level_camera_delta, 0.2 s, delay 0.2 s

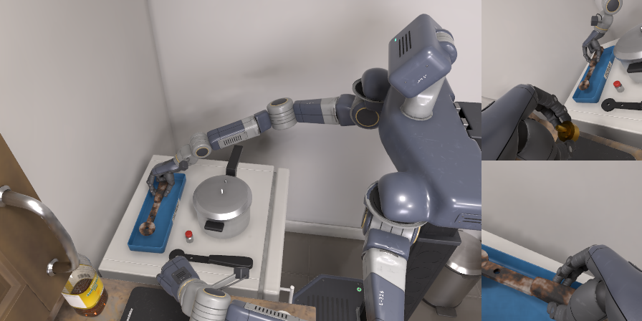R -310 977 881, -21 93 -31, -97 -17 16, 23, tips 15 26 124, 23 64 126, 6 65 125, -10 43 56, -22 42 51. L -160 824 452, -18 95 26, 57 31 -76, 20, tips 15 -29 124, 24 -65 125, 6 -62 125, -10 -42 56, -22 -42 51. Base. Camera 1894, -1 68 73, 100 2 0

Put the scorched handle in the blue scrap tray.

R500503500500499500485t504529489i498484494m500488495r500500500l501500500 L500500500500500500485t502483495i498510497m500505497r500500500l501501500 B500500500
